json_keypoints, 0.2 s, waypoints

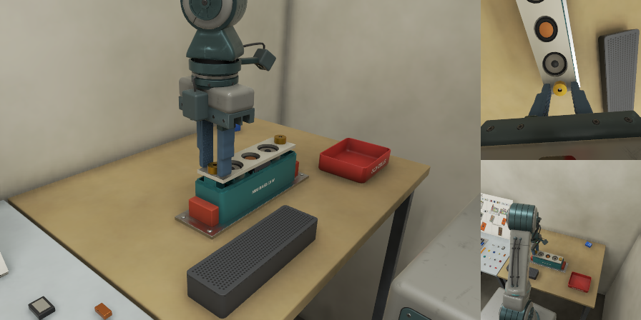R 470 161 895, 0 0 -100, -100 4 0, 31. Camera 70 514 1138, 64 -65 -41, -70 -71 2
{"arm": {"points": [469.7, 161.6, 1014.5, 496.0, 160.1, 894.6, 444.5, 162.0, 894.4]}}

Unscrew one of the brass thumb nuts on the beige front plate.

{"arm": {"points": [470.8, 161.6, 1014.4, 483.1, 150.2, 894.5, 459.7, 171.3, 894.2]}}
